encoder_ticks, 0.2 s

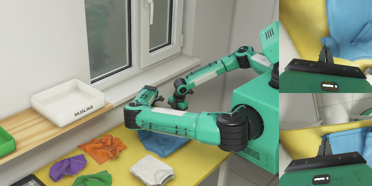R joints 87 25 -114 80 86 -59 -38, 674 -140 807, 11 2 -99, -99 -10 -12, 4. L joints 79 18 -98 71 76 -74 -48, 703 74 836, 13 3 -99, -96 27 -11, 4. Torso joints 650. Base. Camera -435 1129 1907, 65 -58 -49, -67 -75 0
3033,2336,746,2958,3022,1373,1614,4,2950,2248,935,2860,2914,1212,1498,4,650,0,0,2048

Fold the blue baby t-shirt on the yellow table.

3043,2349,738,2997,2982,1389,1655,4,2962,2266,932,2921,2882,1204,1593,4,650,0,0,2048
